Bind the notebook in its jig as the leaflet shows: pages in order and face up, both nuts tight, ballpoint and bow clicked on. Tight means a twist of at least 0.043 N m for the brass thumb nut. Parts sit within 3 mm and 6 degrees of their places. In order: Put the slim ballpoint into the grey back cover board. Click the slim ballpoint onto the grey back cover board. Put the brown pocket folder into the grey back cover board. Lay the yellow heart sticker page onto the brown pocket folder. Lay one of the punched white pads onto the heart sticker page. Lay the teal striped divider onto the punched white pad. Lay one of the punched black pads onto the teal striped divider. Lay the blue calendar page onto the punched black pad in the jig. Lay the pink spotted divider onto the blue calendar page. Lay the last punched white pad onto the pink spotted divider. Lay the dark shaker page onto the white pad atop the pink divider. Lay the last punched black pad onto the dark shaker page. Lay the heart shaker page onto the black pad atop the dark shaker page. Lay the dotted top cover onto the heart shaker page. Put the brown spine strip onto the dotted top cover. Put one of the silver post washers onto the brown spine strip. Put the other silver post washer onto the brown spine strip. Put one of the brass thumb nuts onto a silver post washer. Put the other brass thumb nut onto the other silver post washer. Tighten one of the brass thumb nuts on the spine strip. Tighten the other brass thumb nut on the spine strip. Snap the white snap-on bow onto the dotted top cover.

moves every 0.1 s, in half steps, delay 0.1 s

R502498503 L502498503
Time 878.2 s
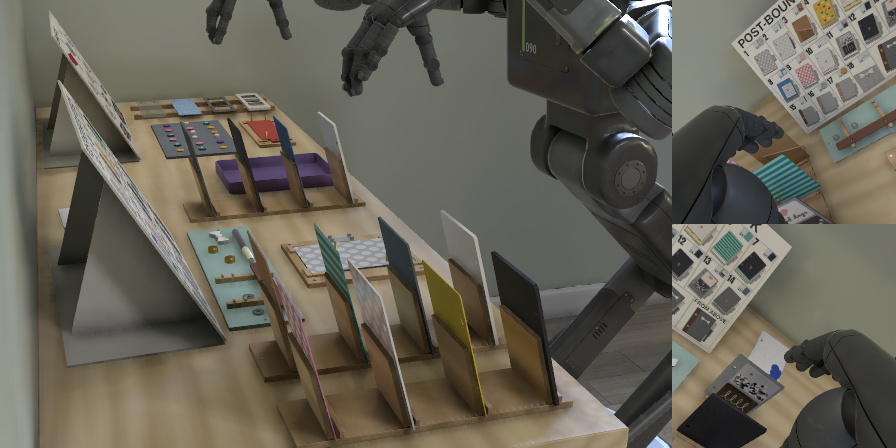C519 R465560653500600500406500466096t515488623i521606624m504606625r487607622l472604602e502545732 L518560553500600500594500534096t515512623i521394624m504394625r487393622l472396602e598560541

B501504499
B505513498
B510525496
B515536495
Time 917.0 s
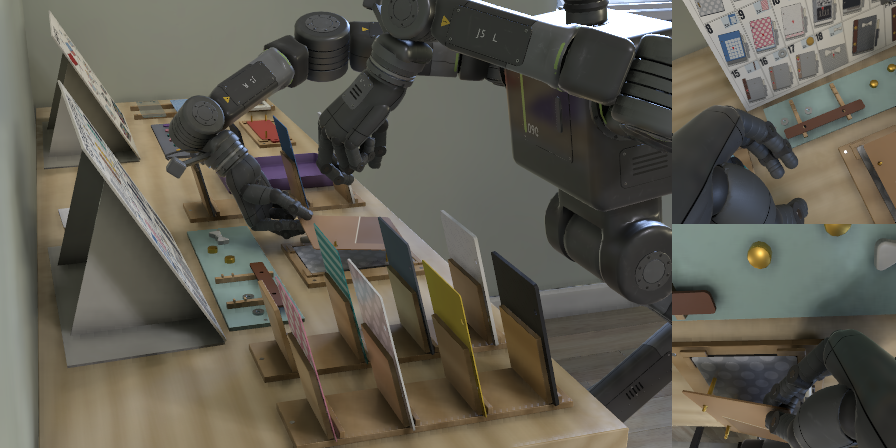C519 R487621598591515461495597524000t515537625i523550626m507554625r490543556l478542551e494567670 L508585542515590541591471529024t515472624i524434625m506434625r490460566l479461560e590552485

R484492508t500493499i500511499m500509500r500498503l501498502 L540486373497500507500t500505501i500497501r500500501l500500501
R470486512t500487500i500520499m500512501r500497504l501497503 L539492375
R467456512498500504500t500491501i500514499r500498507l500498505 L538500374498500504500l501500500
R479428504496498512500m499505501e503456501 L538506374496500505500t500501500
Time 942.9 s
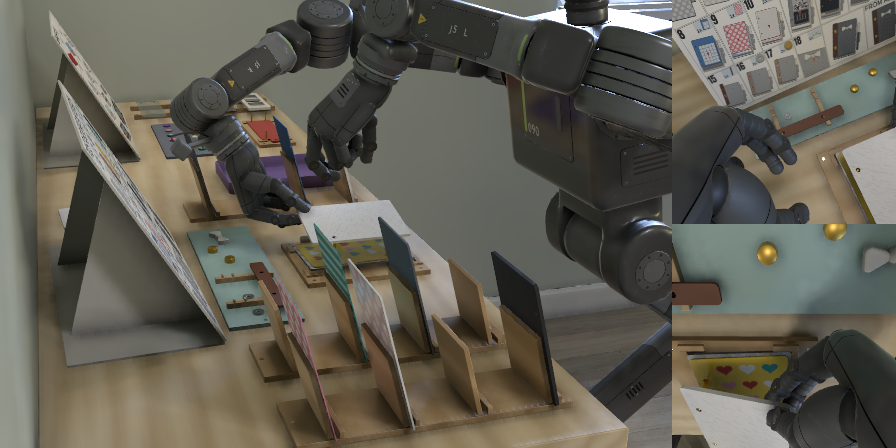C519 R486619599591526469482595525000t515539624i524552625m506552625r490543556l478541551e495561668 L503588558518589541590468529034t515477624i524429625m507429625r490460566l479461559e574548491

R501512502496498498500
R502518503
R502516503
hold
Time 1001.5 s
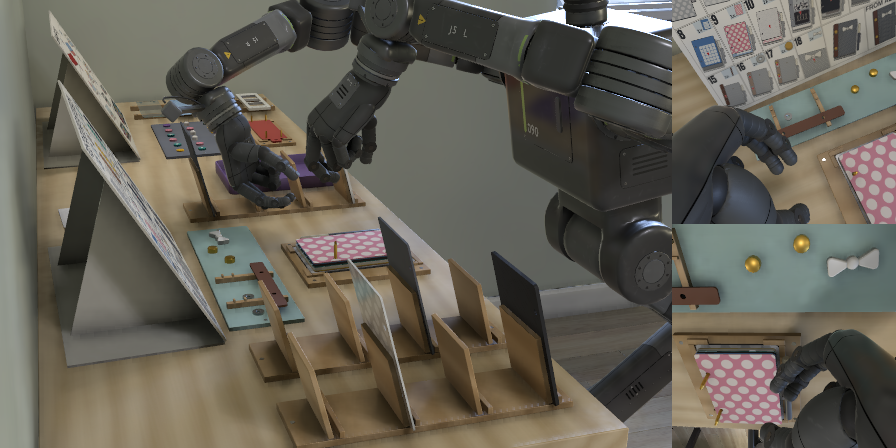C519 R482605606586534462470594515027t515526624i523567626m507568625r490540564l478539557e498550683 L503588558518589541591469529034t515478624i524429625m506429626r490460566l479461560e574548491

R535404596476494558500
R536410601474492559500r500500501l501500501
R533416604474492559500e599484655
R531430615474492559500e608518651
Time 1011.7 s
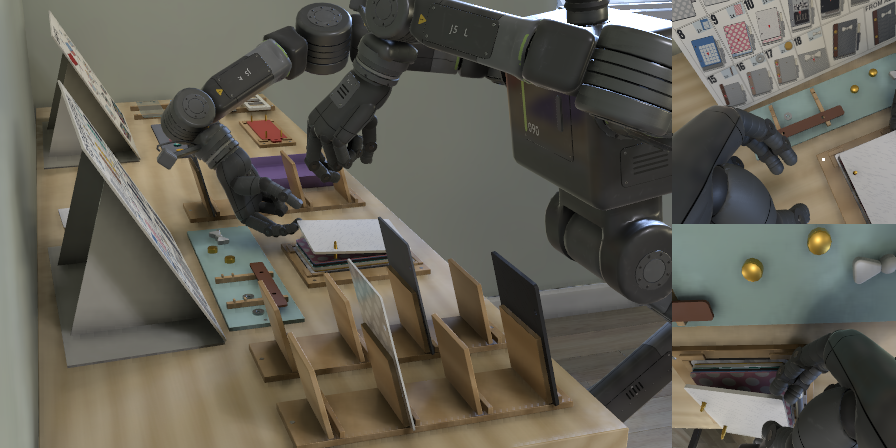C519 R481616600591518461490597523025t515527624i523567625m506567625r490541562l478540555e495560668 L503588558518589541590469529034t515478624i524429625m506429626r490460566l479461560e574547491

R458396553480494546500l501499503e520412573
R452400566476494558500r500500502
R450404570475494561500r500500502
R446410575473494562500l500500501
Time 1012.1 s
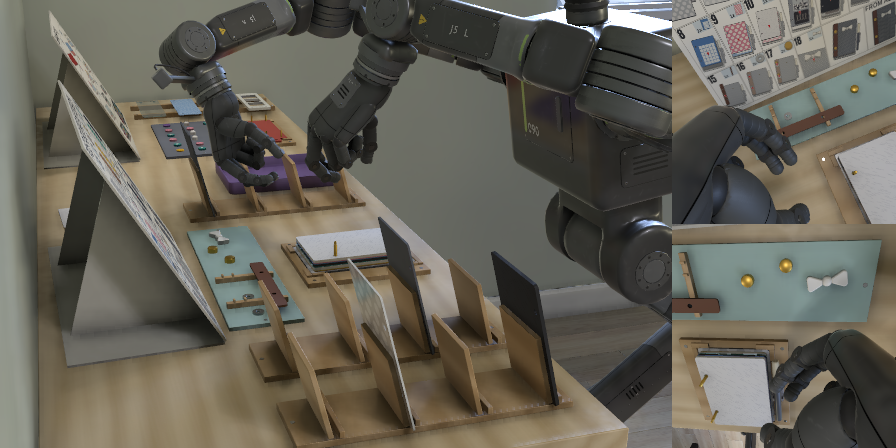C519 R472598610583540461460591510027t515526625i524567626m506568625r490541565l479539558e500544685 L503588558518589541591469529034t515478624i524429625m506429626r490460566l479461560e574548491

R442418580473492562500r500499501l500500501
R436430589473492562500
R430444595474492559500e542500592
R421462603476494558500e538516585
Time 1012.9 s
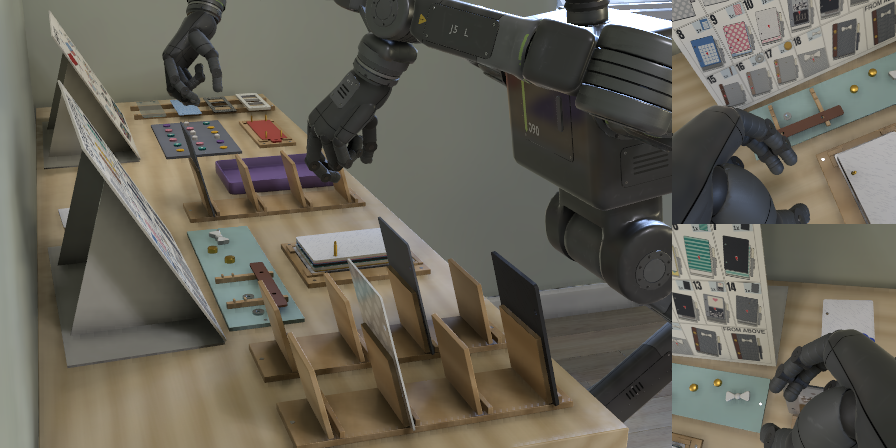C519 R441581646539574446408534481027t515526625i524567626m506568625r490540566l479539559e514548718 L503588559518589541590469529034t515478624i524429625m506429626r490460566l479461560e574548491

R448544590490498525500
R469552567494500513500
R482546547
R495528522
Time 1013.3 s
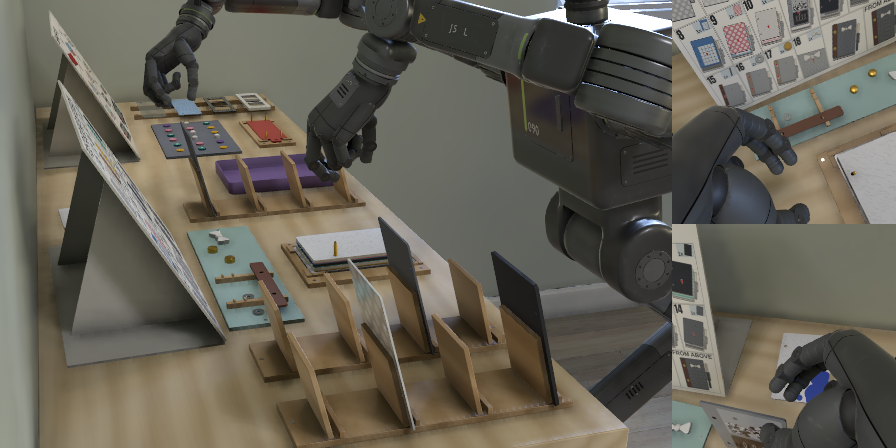C519 R431589663529576441404519477027t515526625i524567626m506568625r490540566l479539559e515556722 L503588559518589541591469529034t515478624i524429625m506429626r490460566l479461560e574547491

R501510509501500502500
hold
R503496498
hold
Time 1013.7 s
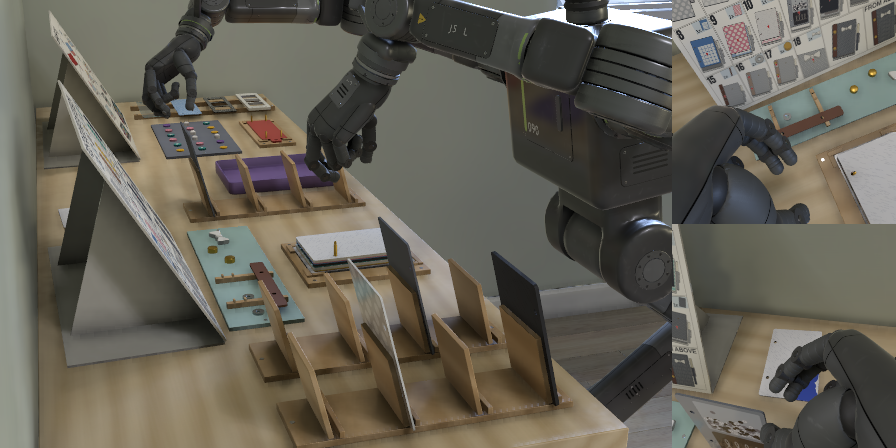C519 R430592665528576441404518477027t515526625i524567626m506568625r490540566l479539559e515557722 L503588559518590541591469529034t515478624i524429625m506429626r490460566l479461560e574547491

hold
hold
R504496495
hold
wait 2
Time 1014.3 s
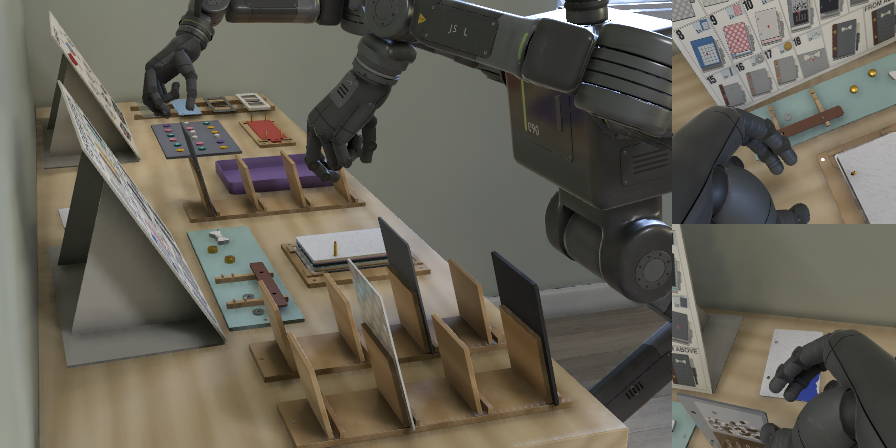C519 R431592664528576442404518477027t515526625i524567626m506568625r490540566l479539559e515557722 L503588559518589541591469529034t515478624i524429625m506429626r490460566l479461560e574547491

R505506492t500504500i500495500m500498501
R508516483t500506500i500493500m500496501
R513526475i500493499m500495500
R514530474t500505500i500493500m500494500
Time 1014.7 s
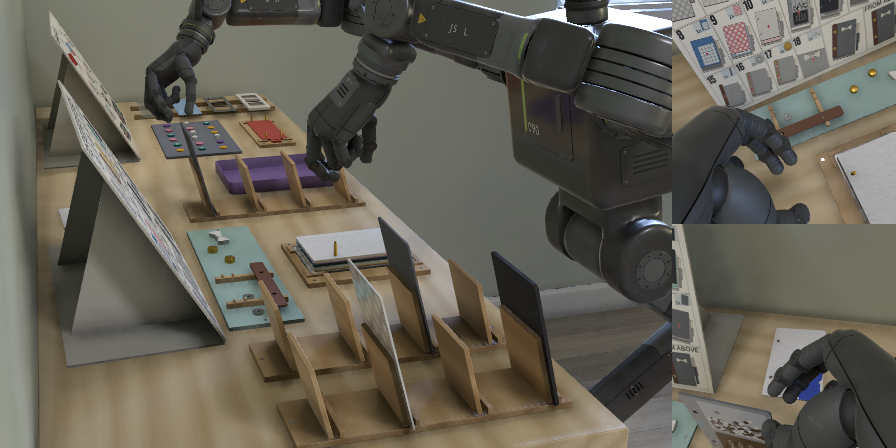C519 R431595662528576442404518477017t515531625i524561626m506564626r490540566l479539559e515558723 L503588559518589541591469529034t515478624i524429625m506429626r490460566l479461560e574547491

R514526477t500505500i500494500m500494500
R511520481t500505500i500494500m500495500
R509512487t500505500i499493500m500494500
Rt500505500m500494500
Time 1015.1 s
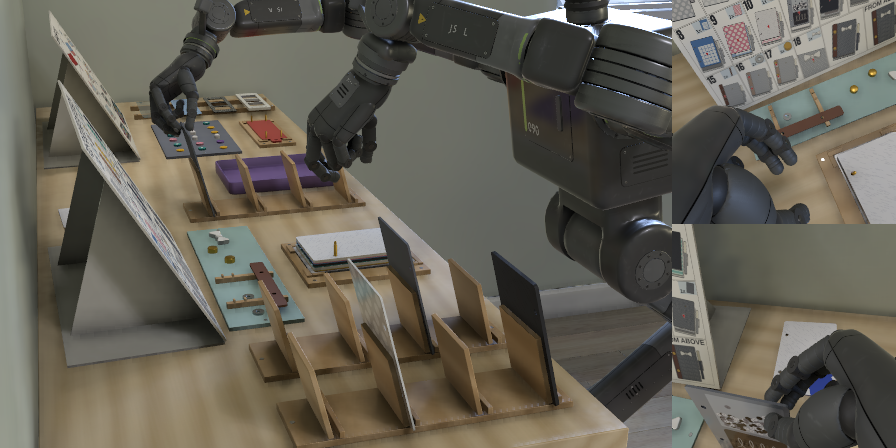C519 R433600658528576442404518477004t515537625i524553626m506557626r490540566l479539559e515559723 L503588559518589541591469529034t515478624i524429625m506429626r490460566l479461560e574547491

Rt500506500m500494500
Rt500508497i499494498m500497498
Rt502522490i497487494m499491494r500501498l500501498
Rt504535481i494480490m498485490r500500497l501500497
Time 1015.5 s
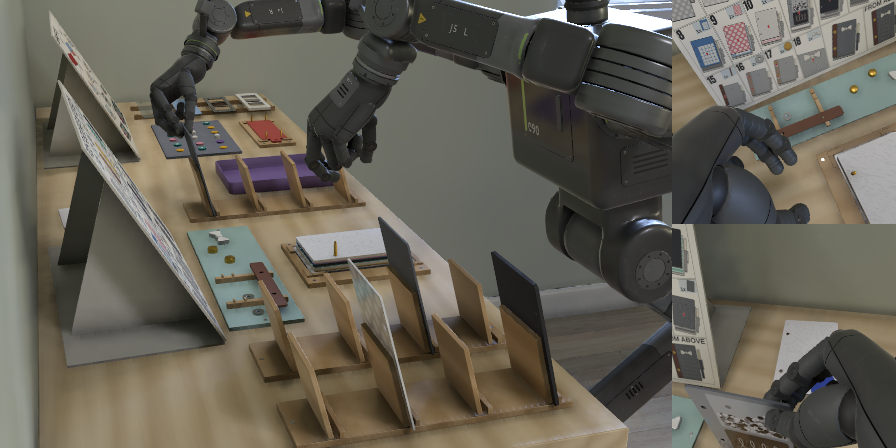C519 R433600658528576441404518477000t515539624i524551626m506553625r490540566l478539559e515559723 L503588559518589541591469529034t515478624i524429625m506429626r490460566l479461560e574547491

Rt505538478i493480489m498484490r500500497l501501497
Ri493479489m498484490r500500497l501501498
Rr500500497l501500498
R503492498r500500497l500500498
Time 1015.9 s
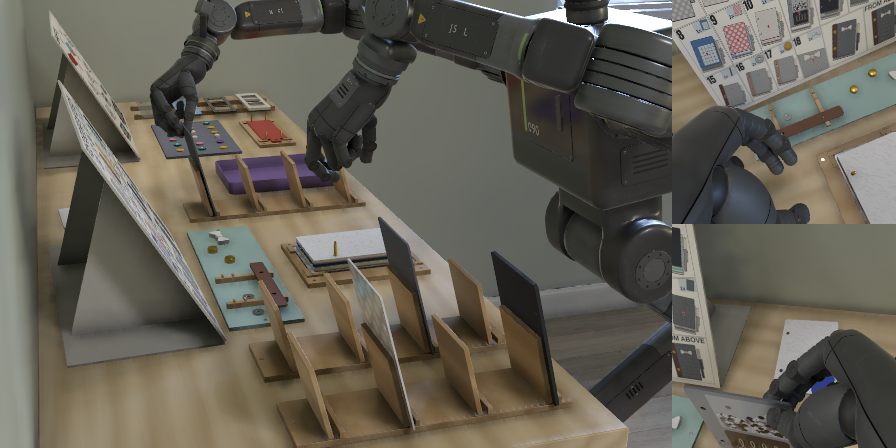C519 R433600658528576441404518478000t515541624i524551626m506552624r490540562l479540555e515559723 L503588559518589541591469529034t515478624i524429625m506429626r490460566l479461560e574547491

R504474495r500500497l500500498
R509452487e500474496
R521436455t506536479i494478489r500501497l500501498
R537434417
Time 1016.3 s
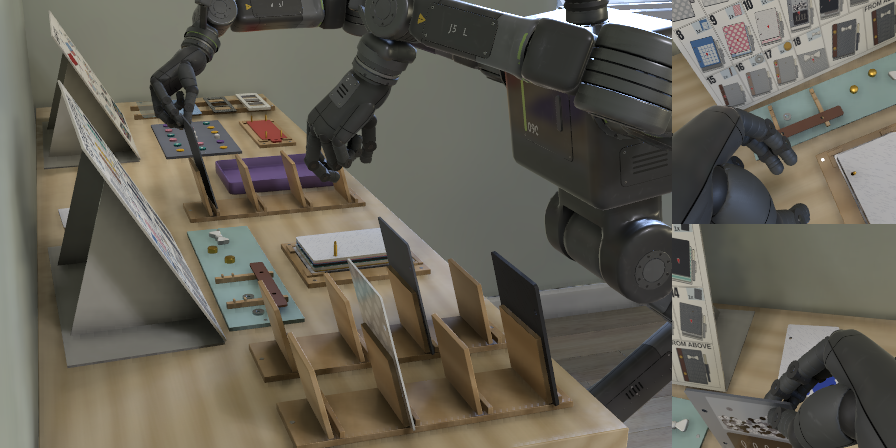C519 R435593655528576441404518478000t514541624i524551626m506552624r490541559l479540553e516555723 L503588559518590541590469529034t515478624i524429625m506429626r490460566l479461560e574547491

R547450384502500496500
R552470374502500489500r500501499l500501499
R564494381507500474500e474460448
R575510395511500457500e469460437
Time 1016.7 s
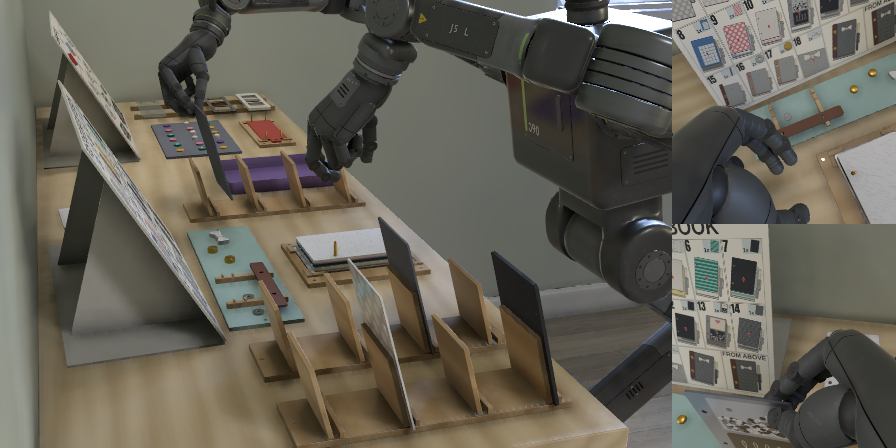C519 R445587632534575443406526478000t514541624i524551626m506552624r490542557l478542551e512548716 L503588559518589541591469529034t515478624i524429625m506429626r490460566l479461560e574547491

R584520413515500445500r500501499
R586528431518500439500
R582534443520500438500
R577540446522500438500
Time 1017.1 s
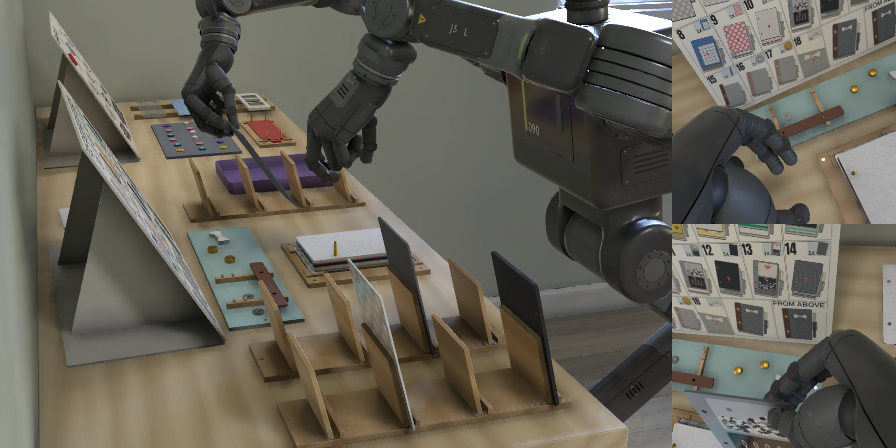C519 R462592618561562451423562484000t514541624i524551626m506552624r490543556l478542551e506544704 L503588559518589541591469529034t515478624i524429625m506429626r490460566l479461560e574547491

R571544448523502440500e468506423
R568550450525502439500
R562554456529504441500
R555558460530504443500
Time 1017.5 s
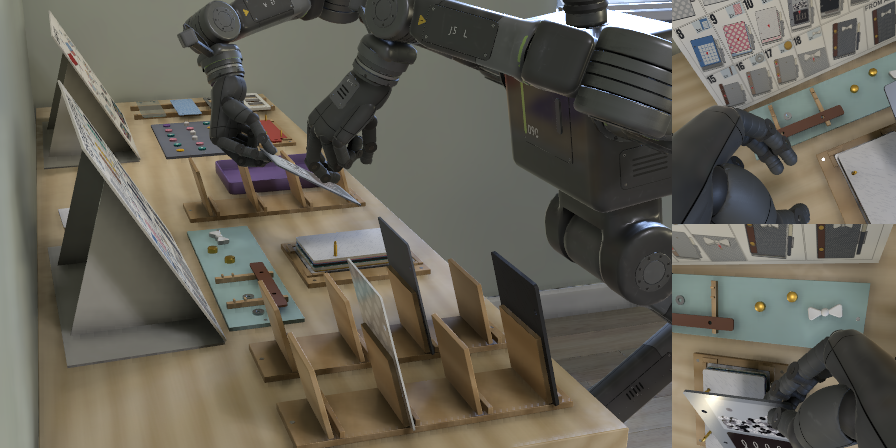C519 R476601608581541458454589498000t514541624i524551626m506552624r490543556l478542551e500547689 L503588558518589541591469529034t515478624i524429625m506429626r490460566l479461560e574548491

R553564464531504445500
R548568467529504448500
R535566477521504463500e484548434
R519556488511502481500e491540460
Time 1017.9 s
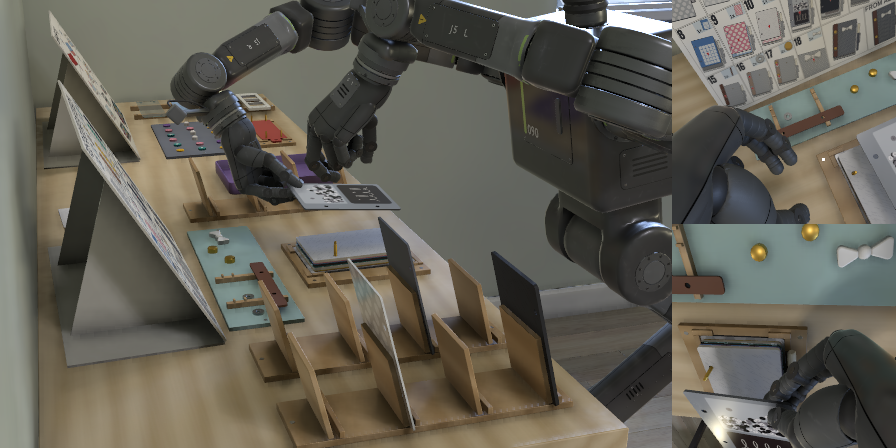C519 R485613602590519461487598517000t514541624i524551626m506552624r490543556l478542551e495557674 L503588558518589541590469529034t515478624i524429625m506429626r490460566l479461560e574548491

R508534497505500492500e499520479
Re499512491
hold
Rt507537479i493477488m499484491
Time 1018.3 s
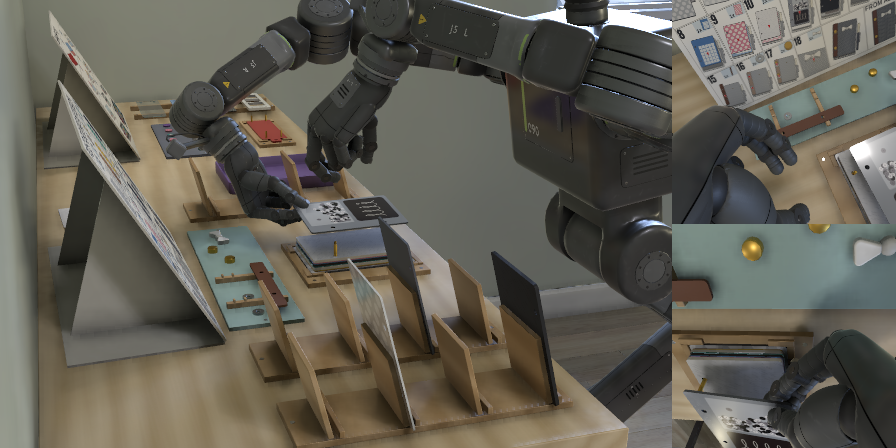C519 R486618601591517462490598519000t514541624i524551626m506552624r490543556l478542551e495560672 L503588558518589541591469529034t515478624i524429625m506429626r490460566l479461560e574548491

hold
hold
hold
R500498504
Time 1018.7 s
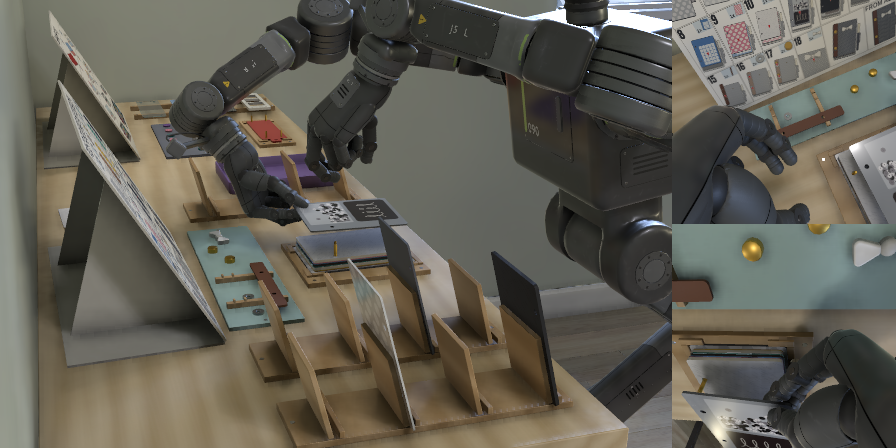C519 R486618601591517462490598519000t514541624i524550626m506552625r490543556l478542551e495560672 L503588558518589541591469529034t515478624i524429625m506429626r490460566l479461560e574548491

hold
hold
hold
R506500494504502500500
R509500487512502500500
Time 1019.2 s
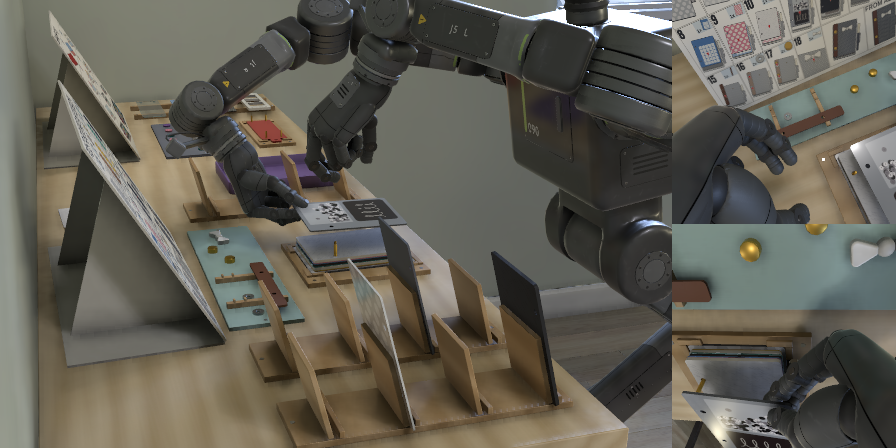C519 R485618601591517462490598519000t514541624i524550626m506552625r490543556l478542551e495560672 L503588558518589541591469529034t515478624i524429625m506429626r490460566l479461560e574548491

R511500484513502499500
R509500485512502500500
R508500490507502500500
R505500497504502500500
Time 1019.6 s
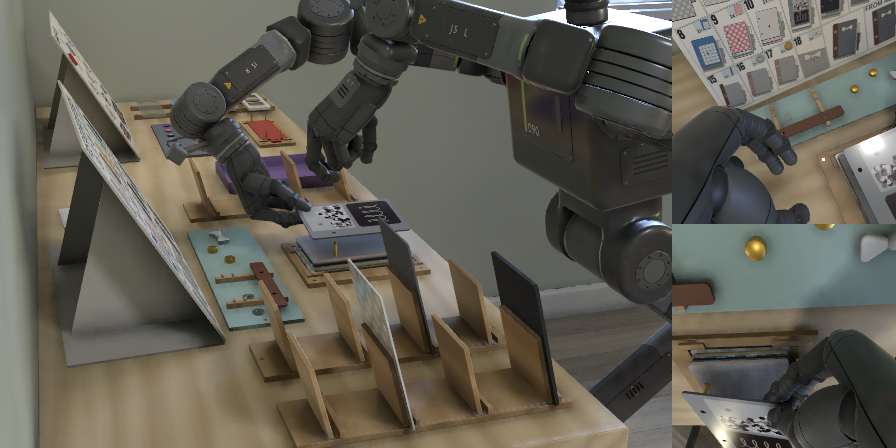C519 R487618598590520462491596527000t514541624i524550626m506553625r490543556l478542551e495559668 L503588558518589541591469529034t515478624i524429625m506429626r490460566l479461560e574548491

R503498501
hold
hold
R501506502
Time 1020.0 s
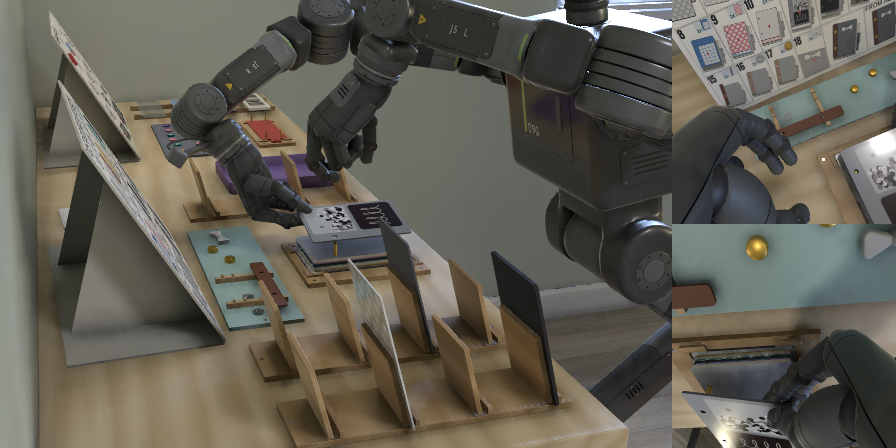C519 R487618598590520461491595529000t514541624i524550626m506553625r490543556l478542551e495559667 L503588558518589541591469529034t515478624i524429625m506429626r490460566l479461560e574548491

R500514500
R500518500
R501514502
R502508503
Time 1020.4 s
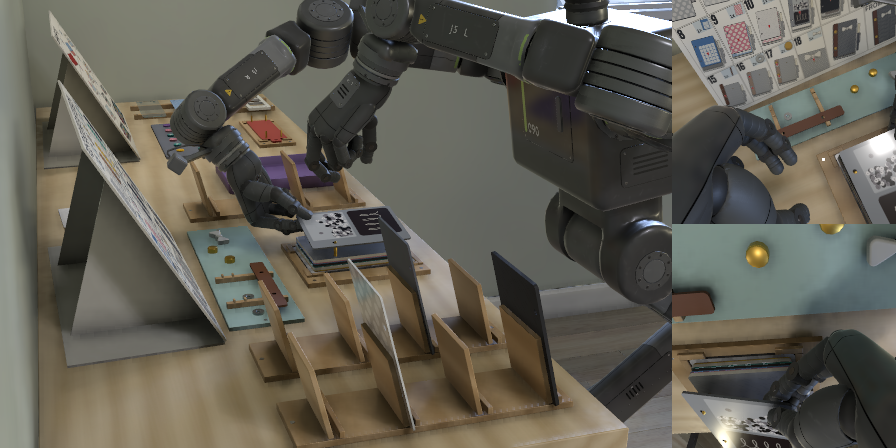C519 R487622598590520462491595529000t514541624i524550626m506553625r490543556l478542551e495561667 L503588558518589541591469529034t515478624i524429625m506429626r490460566l479461560e574548491

hold
hold
hold
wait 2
Rt504522490i496487494m499491495 L513494482t500496501i499503501m500504500
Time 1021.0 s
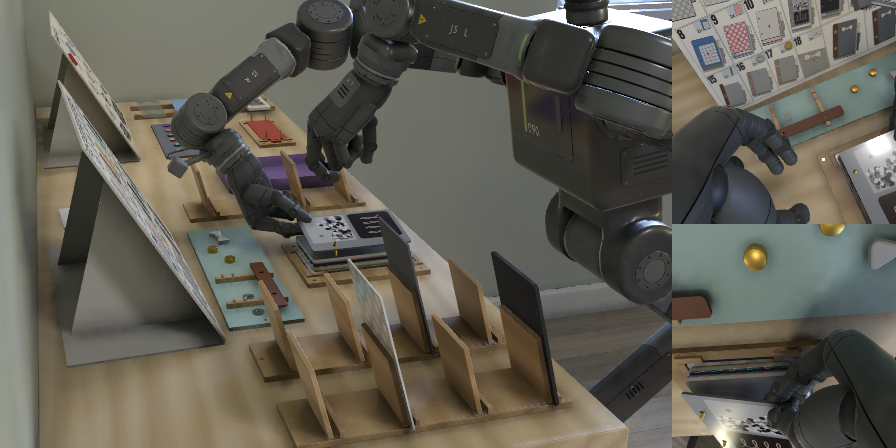C519 R487622598590520461491595529000t514541624i524550626m506553625r490543556l478542551e495561667 L503588558518589541591469529034t515478624i524429625m506429626r490460566l479461560e574548491

R501494502t500502500i500499500m500499500 L526490459499500503500
Rt500499500i500501500m500501500 L545486429498500504500t500496500i499501500m500503499
R503492501t500499500i500502500m501502500 L558482406498500504500t501484496i499508498m500508497r500500498l500499498
Rt500499499i500505501m500502499 L568480390499500506500t500499500i500501500m499500500r500501500l501500500e609532466
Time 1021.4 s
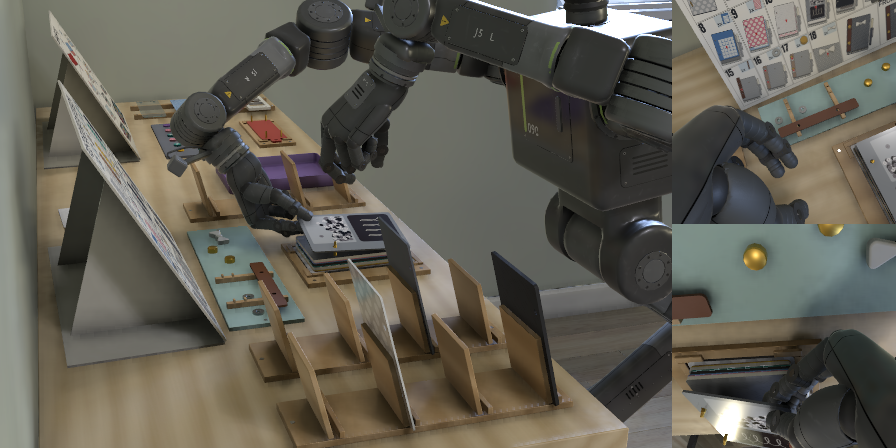C519 R487622598590520461491595529000t514537625i524550626m506554625r490543556l478542551e495561667 L510586546516590540591471529022t516471624i523433625m506435624r490460566l478461559e587551485

R498494501t501499499i501506500m500502499 L569482385499500506500m500498501e613536473
R485494507t501494500i501514500m500508500r500498502l500499501 L569488385497500507500r500500501l500500501e614538482
R470486512t501488500i500516499m500512500r500498506l501498505 L571494384
R467458512498498504500t500491500i499512499l500499504 L569498385497502507500
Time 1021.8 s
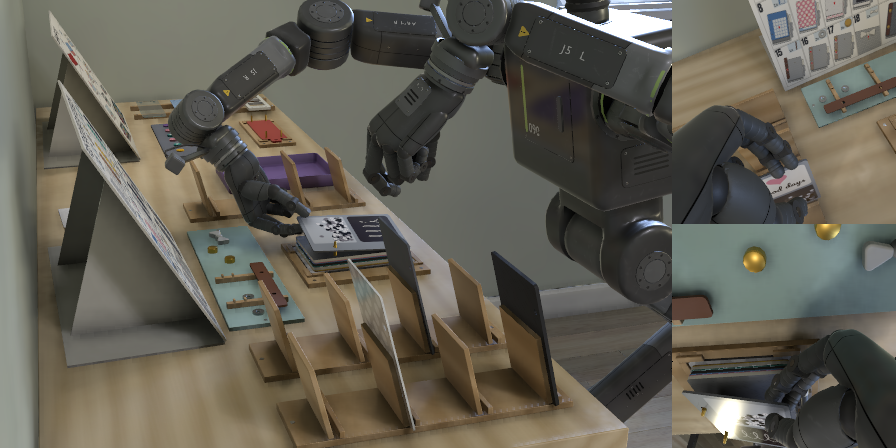C519 R484620599590520461491595529017t515531624i524562626m506563625r490541559l478541553e495561666 L524584523512591539592475530025t515473625i523433626m506433625r490460566l479461560e609559481

R479428504495498510500i499505500m500505501l501498504 L571504384
R500414488487496527500t500499500r500500502l501498503 L571512384497500507500
R517420475479494545500r500500502l501499503e518412543 L571518384
R527430468473490555500r500500502 L568520390496500505500
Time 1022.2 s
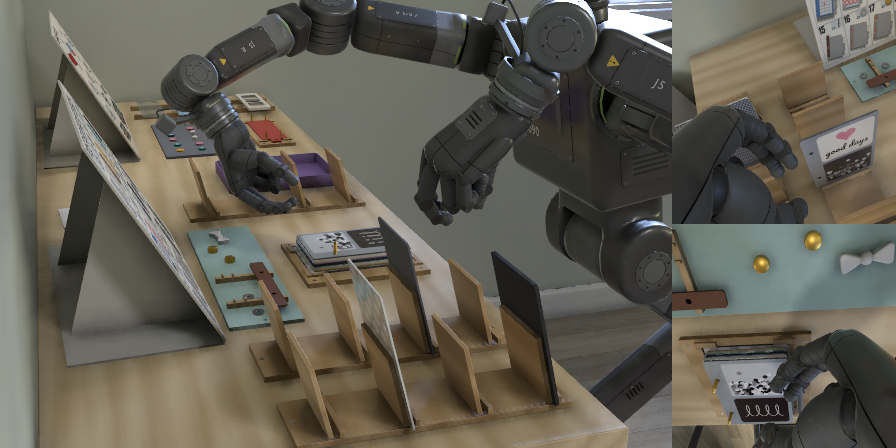C519 R482607596587531462475595521027t515526624i523567626m506568626r490540563l479538558e497550670 L537586499508592539593479530025t515473625i523433626m506433625r490460566l478461560e628569483

R531436466471490559500r500500502 L563520398496500505500
R531438466469492560500r500500502l500500501 L550518418498500504500
R532438465471492559500 L534512442
R532438465471492559500e539432539 L518504472498500501500
